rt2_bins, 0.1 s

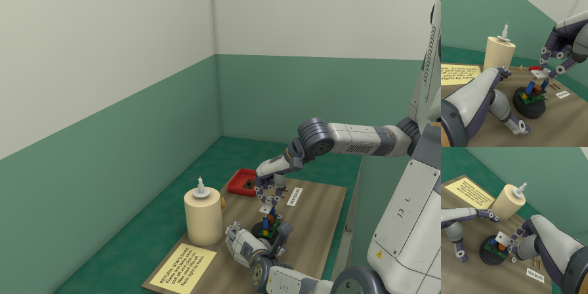R 448 -62 133, 4 0 -100, 100 -1 4, 4, tips 15 33 124, 15 61 125, 7 44 66, -10 42 59, -21 41 53. L 456 -2 49, -1 -87 -50, -97 13 -20, 96, tips 15 24 116, 21 -118 116, 5 -119 118, -12 -119 114, -28 -115 94. Base. Camera 181 748 696, 40 -81 -43, -91 -42 -6

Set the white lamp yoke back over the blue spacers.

0 128 127 127 128 128 128 255 128 128 128 128 128 128 128 128 128 128 128 128 128 128 128 128 128 128 128 128 128 0 128 128 128 128 128 128 128 128 128 128 128 128 128 128 128 128 128 128
